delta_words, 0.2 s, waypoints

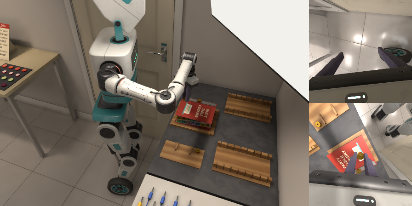R 165 870 1013, 0 100 -1, -53 0 85, 25. L -415 1467 1481, -34 94 3, 94 34 -5, 128. Base. Camera 1860, -1 67 75, 100 2 0

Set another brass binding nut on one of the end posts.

R right 18 up 5 away 49 ccw 10 close 25 L right 0 B500500500
